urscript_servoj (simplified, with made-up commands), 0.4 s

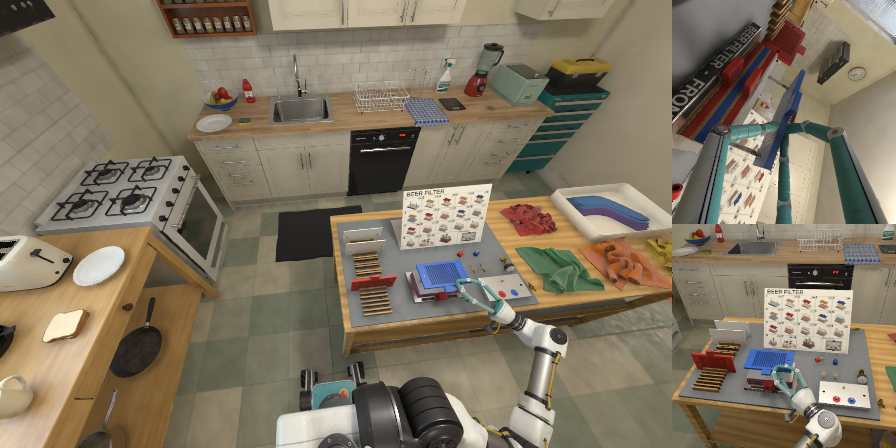R joints 149 138 -121 93 143 -81 -77, 386 -533 144, 73 68 7, -4 -5 100, 3, tips 0 -14 198, 5 2 197, -4 2 197. Torso joints 334. Base. Camera 89 -21 991, 60 -6 -79, -11 -99 -1
servoj([2.6028, 2.4011, -2.1061, 1.6219, 2.5005, -1.4071, -1.3437])
rq_move(251)
set_thumb([0.000, -0.014, 0.198])
set_index([0.005, 0.002, 0.197])
set_middle([-0.004, 0.002, 0.197])
set_torso([0.334])
set_base([0.000, 0.000, 0.0000])

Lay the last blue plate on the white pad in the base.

servoj([2.6001, 2.4026, -2.1095, 1.6232, 2.4961, -1.4059, -1.3461])
rq_move(255)
set_index([0.005, 0.002, 0.198])
set_middle([-0.004, 0.002, 0.198])
